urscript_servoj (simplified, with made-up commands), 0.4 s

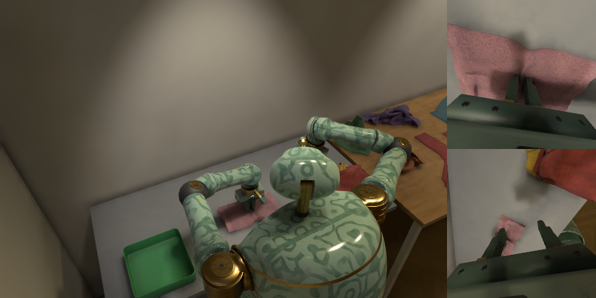R joints 93 68 -63 130 135 -123 -18, 424 -280 211, 16 6 -99, -84 -51 -17, 66. L joints 102 -4 -112 76 118 -82 97, 488 -64 19, 1 0 -100, 9 100 0, 13. Torso joints 242. Base. Camera -336 409 1152, 70 -32 -64, -45 -89 -6
right: servoj([1.6178, 1.1878, -1.0952, 2.2609, 2.3594, -2.1405, -0.3162])
right: rq_move(103)
left: servoj([1.7772, -0.0627, -1.9475, 1.3265, 2.0608, -1.4238, 1.6960])
left: rq_move(224)
set_torso([0.242])
set_base([0.000, 0.000, 0.0000])

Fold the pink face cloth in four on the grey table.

right: servoj([1.6179, 1.1871, -1.0953, 2.2594, 2.3595, -2.1409, -0.3168])
left: servoj([1.7722, -0.0645, -1.9468, 1.3194, 2.0587, -1.4235, 1.6851])
left: rq_move(236)
set_base([0.000, 0.000, -0.0001])
